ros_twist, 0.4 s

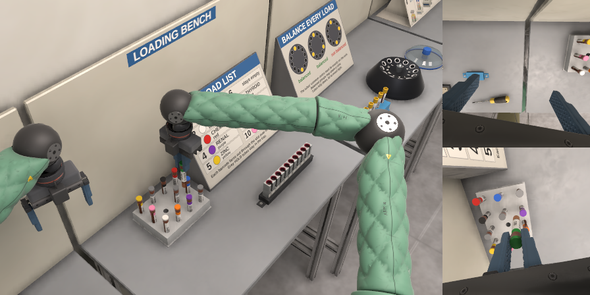R 776 -243 230, 0 0 -100, -96 -27 0, 17. L 733 101 328, 0 0 -100, 0 -100 0, 110. Camera 20 192 1142, 57 -43 -70, -60 -80 0

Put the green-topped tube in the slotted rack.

right_twist: {linear: {x: -0.108, y: -0.256, z: 0.004}, angular: {x: 0.01, y: -0.01, z: -0.04}}
right_gripper: {position: 0.007}
left_twist: {linear: {x: -0.001, y: -0.002, z: 0.001}, angular: {x: 0.00, y: 0.00, z: 0.00}}
left_gripper: {position: 0.110}
